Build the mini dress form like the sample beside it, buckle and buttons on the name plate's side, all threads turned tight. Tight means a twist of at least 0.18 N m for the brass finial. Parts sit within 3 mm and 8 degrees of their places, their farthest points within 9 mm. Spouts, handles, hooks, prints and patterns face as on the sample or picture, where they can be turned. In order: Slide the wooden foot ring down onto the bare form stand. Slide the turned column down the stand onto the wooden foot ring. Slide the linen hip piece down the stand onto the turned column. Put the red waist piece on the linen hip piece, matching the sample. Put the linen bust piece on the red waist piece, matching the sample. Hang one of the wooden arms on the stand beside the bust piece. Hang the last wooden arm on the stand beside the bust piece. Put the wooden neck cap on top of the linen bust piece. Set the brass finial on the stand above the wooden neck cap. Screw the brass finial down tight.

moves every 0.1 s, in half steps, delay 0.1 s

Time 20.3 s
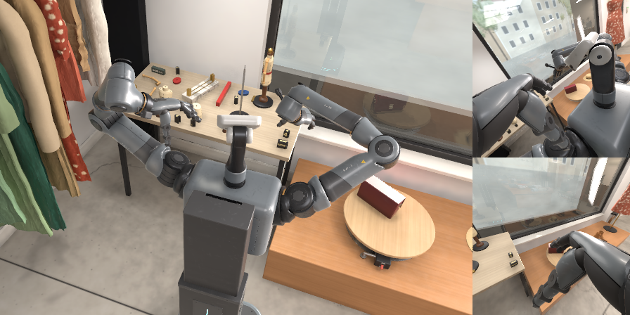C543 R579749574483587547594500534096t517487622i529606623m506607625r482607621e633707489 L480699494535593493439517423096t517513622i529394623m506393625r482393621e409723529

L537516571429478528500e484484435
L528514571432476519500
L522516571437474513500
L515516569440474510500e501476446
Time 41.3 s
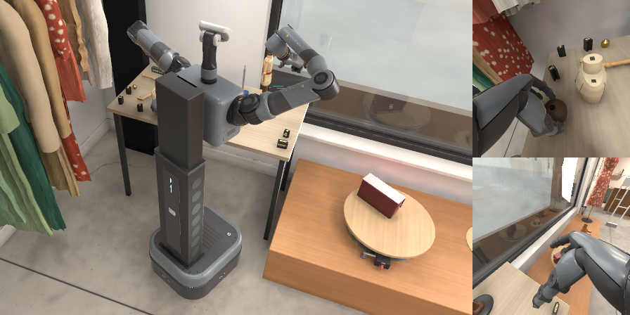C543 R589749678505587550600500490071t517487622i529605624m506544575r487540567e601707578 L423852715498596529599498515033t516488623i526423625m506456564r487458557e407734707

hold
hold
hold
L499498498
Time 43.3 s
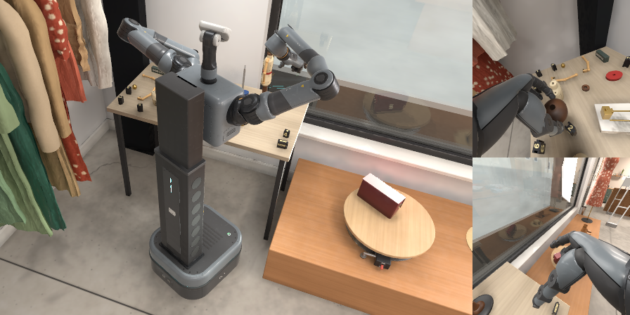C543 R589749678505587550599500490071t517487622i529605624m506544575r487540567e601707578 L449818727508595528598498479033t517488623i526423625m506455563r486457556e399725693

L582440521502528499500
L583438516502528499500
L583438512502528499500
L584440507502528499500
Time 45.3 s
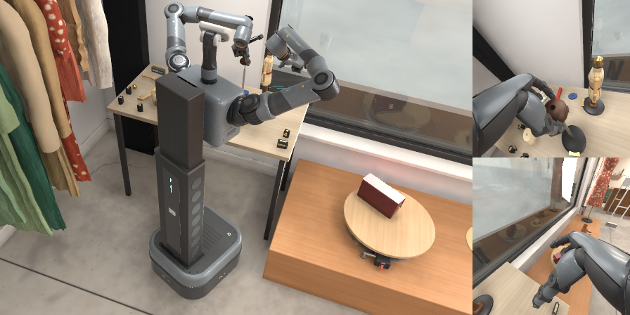C543 R589749678505587550599500490071t517487622i529605624m506544575r487540567e601707578 L533766719528595510539498408033t517489624i526423625m506455563r486457556e448716721

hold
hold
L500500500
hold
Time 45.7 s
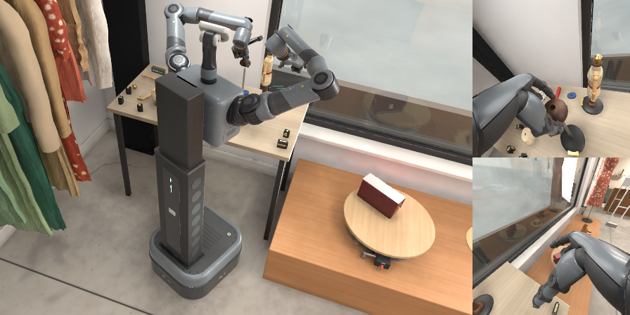C543 R589749678505587550600500490071t517487622i529605623m506544575r487540567e601707578 L533767719529595510539498408033t517489624i526423625m506455563r486457556e448716722

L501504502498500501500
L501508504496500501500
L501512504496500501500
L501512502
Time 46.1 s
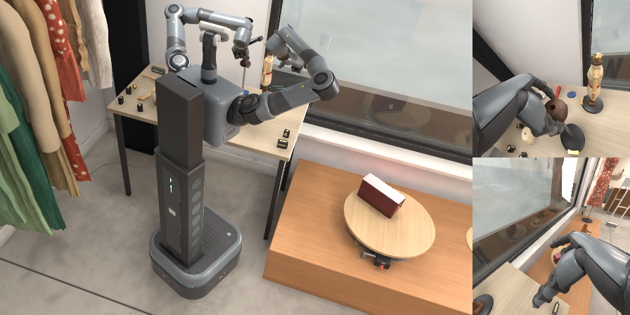C543 R589749678505587550600500490071t517487622i529605624m506544575r487540567e601707578 L533769720529595508539496408033t517489624i526423625m506455563r486457556e448717722

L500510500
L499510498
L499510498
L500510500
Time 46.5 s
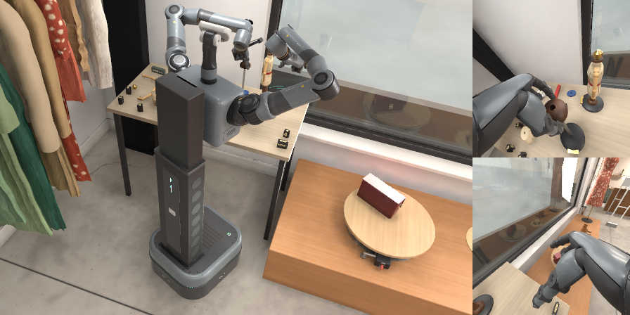C543 R589749678505587550600500490071t517487622i529605624m506544575r487540567e601707578 L533771720528596508539496408033t517489624i526423625m506455563r486457556e448718722

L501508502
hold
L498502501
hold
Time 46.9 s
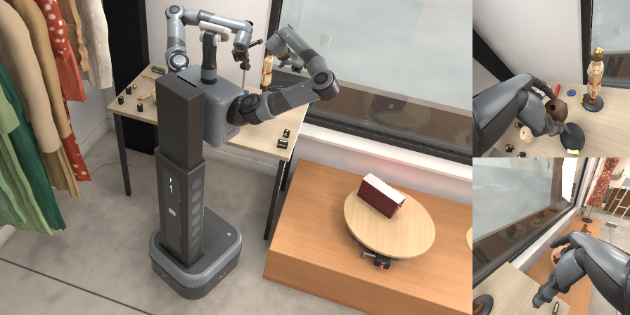C543 R589749678505587550600500490071t517487622i529605624m506544575r487540567e601707578 L534773720528596508539496408033t517489624i526423625m506455563r486457556e448718722

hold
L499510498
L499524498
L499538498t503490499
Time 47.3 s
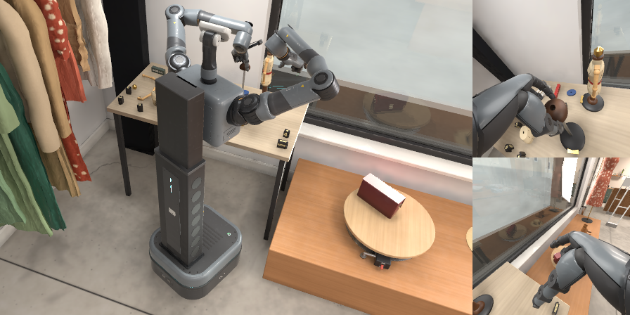C543 R589749678505587550600500490071t517487622i529605624m506544575r487540567e601707578 L533774720528596508539496408033t517489624i526423625m506455563r486457556e448718723

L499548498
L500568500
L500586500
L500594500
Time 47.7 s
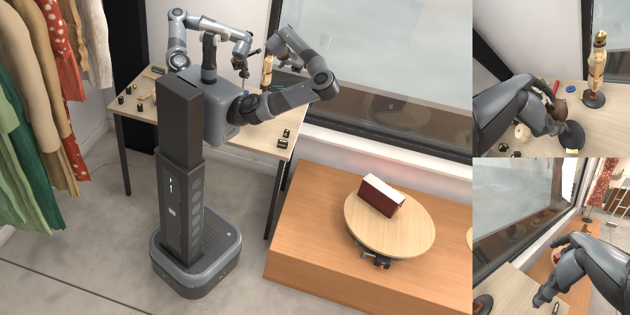C543 R589749678505587550600500490071t517487622i529605624m506544575r487540567e601707578 L533787720528596508539496408033t518489624i526423625m506455563r486457556e450722724

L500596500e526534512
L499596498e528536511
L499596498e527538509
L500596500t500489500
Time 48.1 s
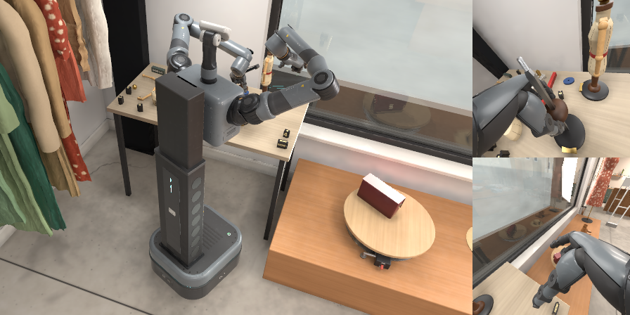C543 R589749678505587550600500490071t517487622i529605624m506544575r487540567e601707578 L533809719528596508539496408033t518489624i526423625m506455563r486457556e456730727

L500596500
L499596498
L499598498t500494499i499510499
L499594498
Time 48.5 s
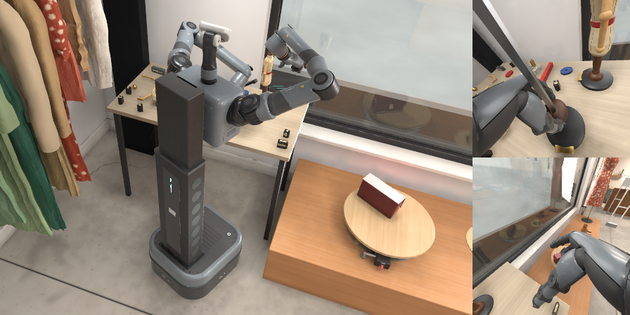C543 R589749678505587550600500490071t517487622i529605624m506544575r487540567e601707578 L533830720528596508539496408028t518484624i526424625m506455563r486457556e462741729

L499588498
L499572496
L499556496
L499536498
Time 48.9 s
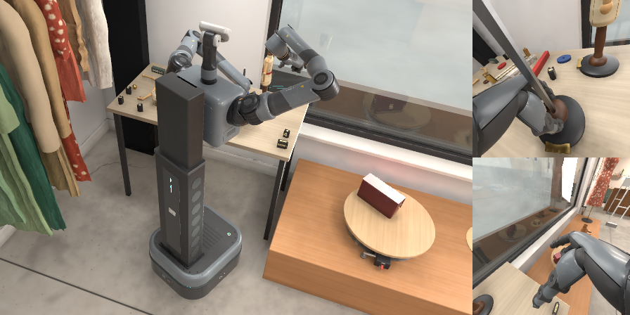C543 R589749679505587550600500490071t517487622i529605624m506544575r487540567e601707578 L533847720528596508539496408028t518484623i526424625m506455563r486457556e467751729

L499522498
L499514498
Lt498493499
L498504501
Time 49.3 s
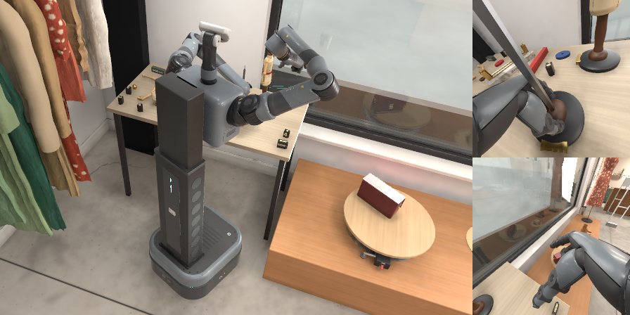C543 R589749678505587550600500490071t517487622i529605623m506544575r487540567e601707578 L533851719528596508538496408031t519487623i526424625m506455563r486457556e469755728

hold
Lt499494500i499507499
L498502501t500498500i500502500
L498500501t500501500i500499500
L500498500t500501500i500499500
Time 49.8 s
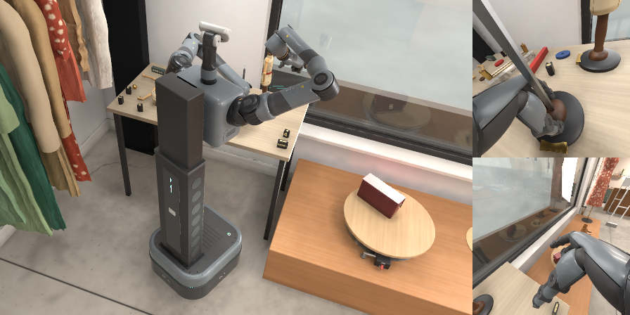C543 R589749678505587550600500490071t517487622i529605624m506544575r487540567e601707578 L533851719529596507538496408032t518487623i526424625m506455563r486457556e468755728

L498494501t500502500i500498500
L488484496t500502500i500498500
L473472491t500505500i501493500m500500502r500501502
L458452484502502499500t499510500i501489500m500501506r500501505
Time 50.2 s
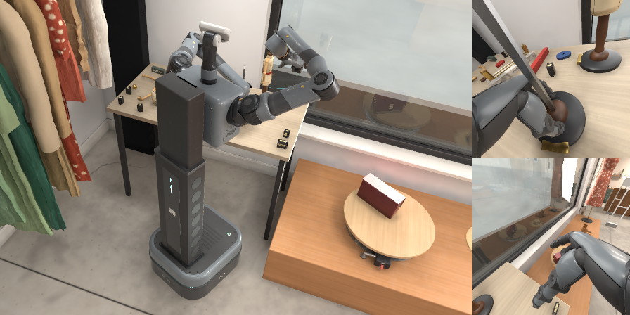C543 R589749678505587550600500490071t517487622i529605623m506544575r487540567e601707578 L532850719528596508538496408035t518489623i526421625m506455563r486457556e467754728

L447434477503502497500i501490499m500502507r500502506
L450418468502502495500t499505500m500501507r500502506
L459410460504502494500i500498500m500500505r500501505
L475408456504502494500m500499504
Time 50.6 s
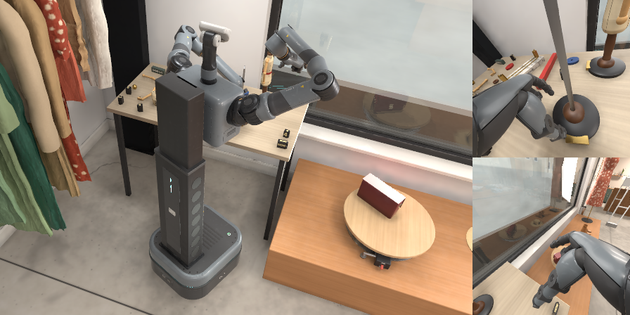C543 R589749678505587550600500490071t517487622i529605623m506544575r487540567e601707578 L522836714531595508537496407049t517499623i528410625m506457571r487460563e457745729

L489408453504500494500r500500502
L501406451504502494500
L511408449504502494500e528452494
L525414448504502494500e557450487
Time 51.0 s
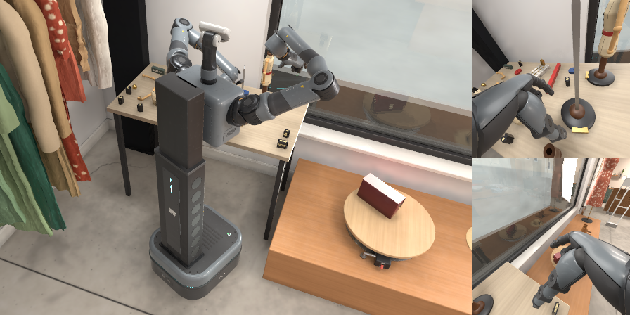C543 R589749678505587550600500490071t517487622i529605624m506544575r487540567e601707578 L519816703536593511536497407050t517499623i528409625m506456575r487460566e454735728

L544424447504502494500e580440481
L570446453504502494500e600438471
L589472463504502494500e603462468
L594506478504502494500
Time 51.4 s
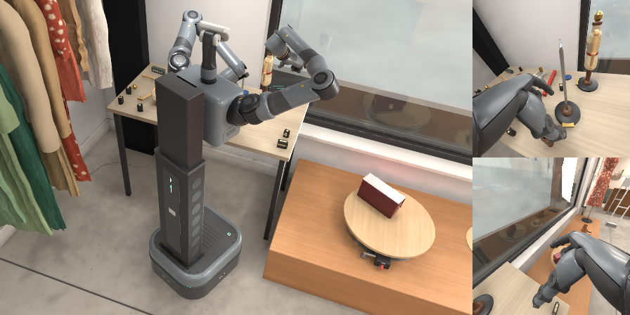C543 R589749678505587550599500490071t517487622i529605624m506544575r487540567e601707578 L529799693541590514535499406050t517499623i528409625m506456575r487460566e470723724

L593530491504502492500
L581534495504502492500
L567524492502502493500
L547508489
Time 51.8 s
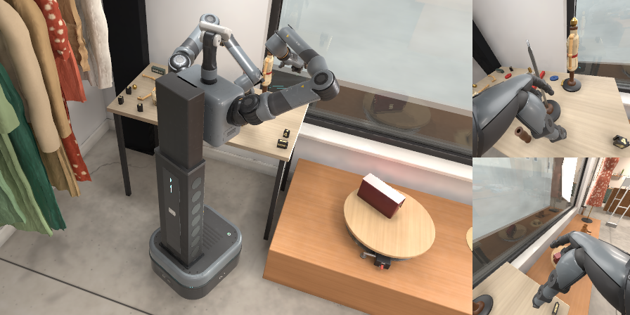C543 R589749678505587550599500490071t517487622i529605624m506544575r487540567e601707578 L549803690544588516534500406050t517499623i528409625m506456575r487460566e489726719

L527496488501502497500
L512494491
hold
hold
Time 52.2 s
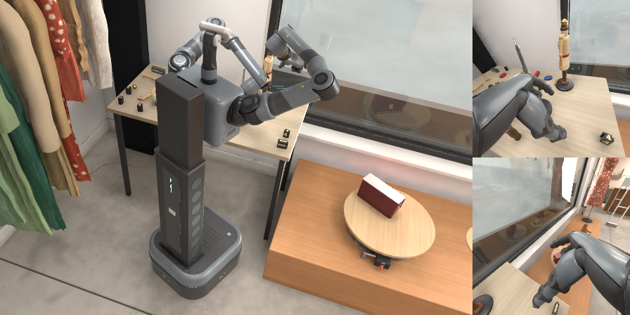C543 R589749678505587550599500490071t517487622i529605624m506544575r487540567e601707578 L556804688546587517533501405050t517499623i528409625m506456575r487460566e494727716

hold
hold
B500500496
B500500488
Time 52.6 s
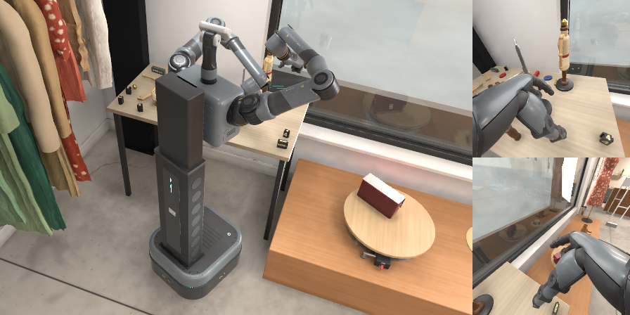C543 R589749678505587550600500490071t517487622i529605624m506544575r487540567e601707578 L556804688547587516532501405050t517499623i528409625m506456575r487460566e494727716

B500500478
B500500469
L503500497 B500500462
R501500497 B500500455
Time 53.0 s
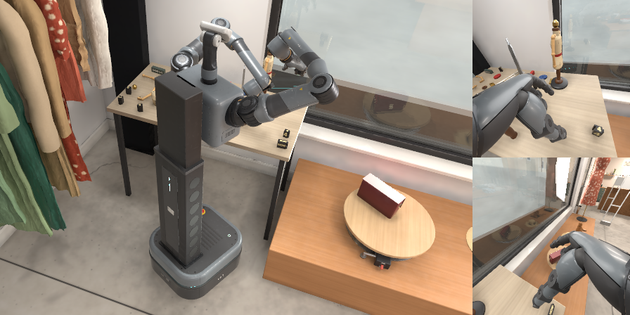C543 R594749671509587549599500483071t517487622i529605624m506544575r487540567e599707572 L562804683548587513526500403050t517499623i528409625m506456575r487460566e500727716

R501500497 B500500448
B500500442
B500500436
B500500431
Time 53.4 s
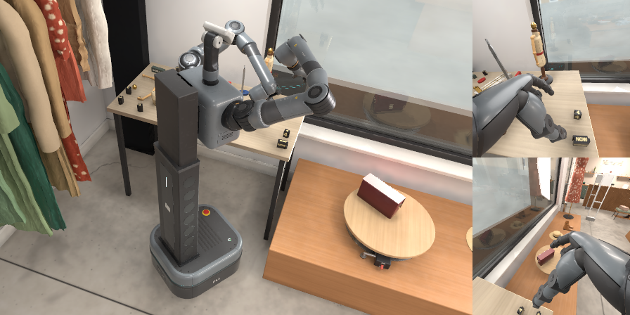C543 R603749652516587547595500467071t517487622i529605624m506544575r487540567e593707554 L574804669549587505510500400050t517499623i528409625m506456575r487460566e517727712

L501498497 B500500427
R499498498 B500500423
B500500420
B500500418
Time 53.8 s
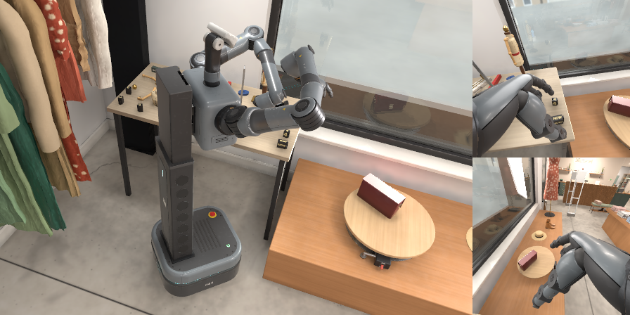C543 R611749624526587542585500447071t517487622i529605624m506544575r487540567e579707532 L586804647549587494487500401050t517499623i528409625m506456575r487460566e540727702

R499500498 B500500417
B500500416
B500500417
B500500419
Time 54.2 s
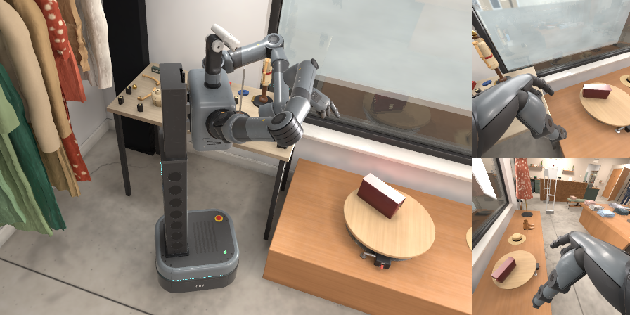C543 R612749592536587535569500428071t517487622i529605624m506544575r487540567e559707510 L594804620546587482463501407050t517499623i528409625m506456575r487460566e563727685

L498500501 B500500422
B500500426
B500500430
B500500435
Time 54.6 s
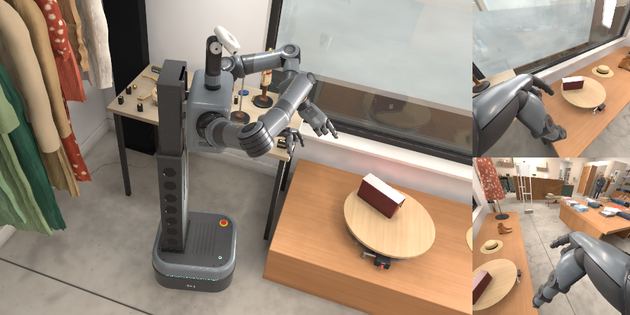C543 R606749563543587525551500414071t517487622i529605624m506544575r487540567e534707495 L594804595541587472443501418050t517499623i528409625m506456575r487460566e580727664

B500500441
R499500503 B500500448
B500500455
B500500462
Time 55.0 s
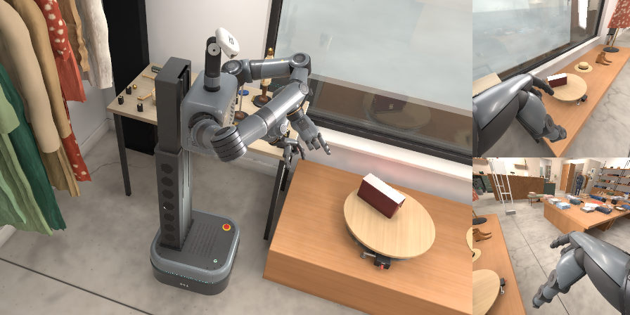C543 R597749542547587518535500406071t517487622i529605623m506544575r487540567e514707488 L591804576535587466429501429050t517499623i528409625m506456575r487460566e589727646

R501498504 L501500502 B500500470
B500500478
L501500504 B500500487
B501500495
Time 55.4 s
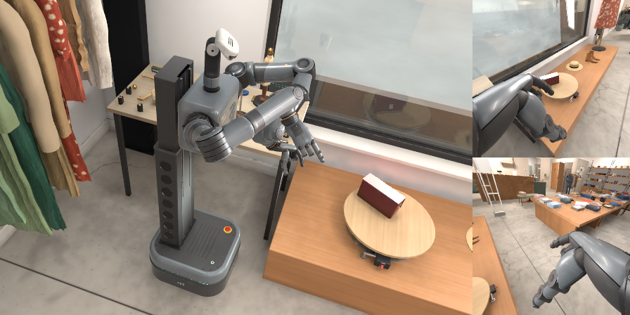C543 R591749533548587513527500404071t517487622i529605624m506544575r487540567e503707486 L588804567532587463424501435050t517499623i528409625m506456575r487460566e593727635

B506500500
B512500501
B512500501
R507504497 B506500502
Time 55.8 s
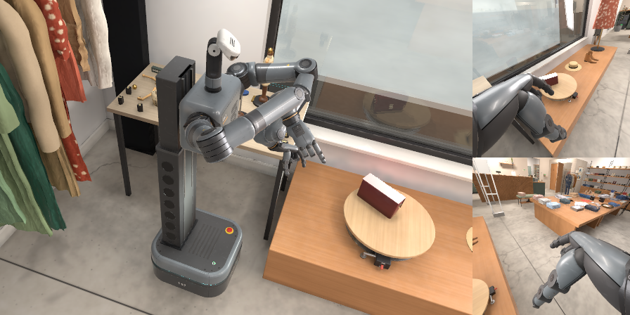C543 R594749532548586513526500404071t517487622i529605624m506544575r487540567e504707485 L591803566532587462423501436050t517499623i528409625m506456575r487460566e595727634

B501500506
B499500515
B499500525
R501500504 L501500504 B499500534
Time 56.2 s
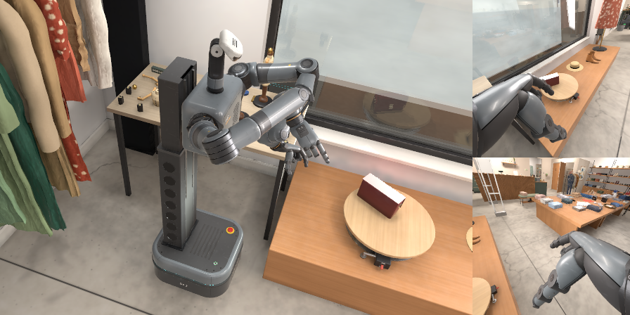C543 R596749534548586515529500404071t517487622i529605624m506544575r487540567e508707485 L593803568533587463425501434050t517499623i528409625m506456575r487460566e596727635

B500500541
R505502502 B501500549
B500500555
B500500561
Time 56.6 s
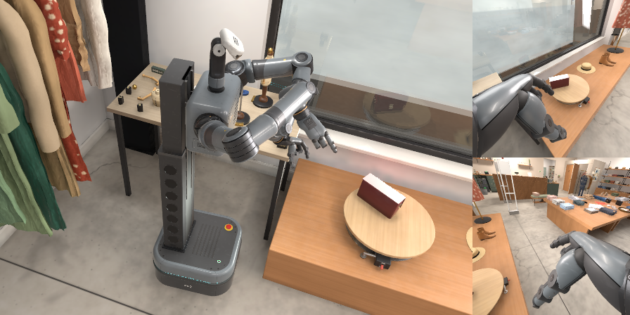C543 R606749550545587521541500409071t517487622i529605624m506544575r487540567e522707488 L597804583538587468435501424050t517499623i528409625m506456575r487460566e591727648

L497498503 B500500567
B500500572
R503500501 B500500576
R501500502 L501500502500498500500 B500500579
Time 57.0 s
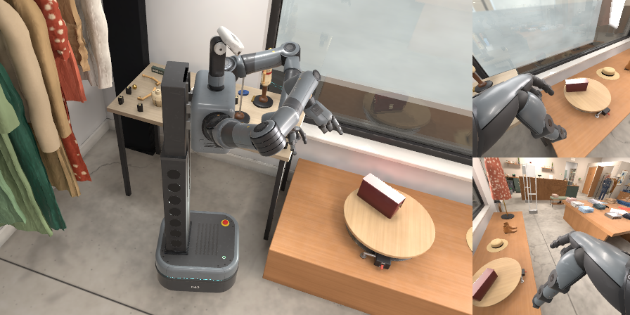C543 R613749575540587530559500419071t517487622i529605624m506544575r487540567e544707497 L598804606543587476451501413050t517499623i528409625m506456575r487460566e580727668

B500500582
B500500583
B500500583
B500500582
